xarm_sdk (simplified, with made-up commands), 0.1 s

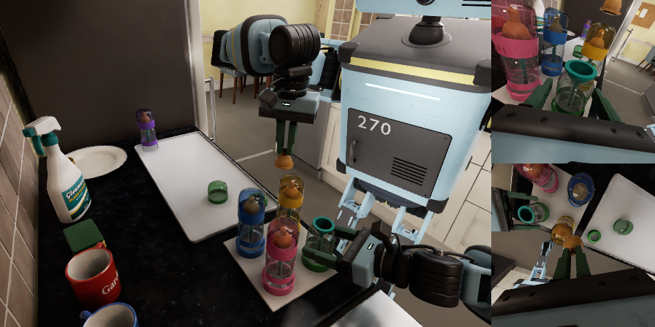R 432 -110 228, -1 0 -100, 41 -91 0, 11. L 462 21 67, 8 -96 -26, -100 -9 1, 75. Base. Camera 881 215 516, -61 -60 -52, -71 71 1
right.set_servo_cartesian([432.1, -109.5, 227.6, -179.9, 0.5, 24.0])
right.set_gripper_position(83)
left.set_servo_cartesian([462.2, 21.3, 66.7, 177.7, -75.1, -82.8])
left.set_gripper_position(582)
base.move(0.0, 0.0, 0.0)

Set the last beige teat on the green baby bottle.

right.set_servo_cartesian([444.5, -58.3, 226.6, -179.8, 0.0, 32.0])
right.set_gripper_position(69)
left.set_servo_cartesian([462.1, 21.6, 66.5, 177.6, -75.1, -82.7])
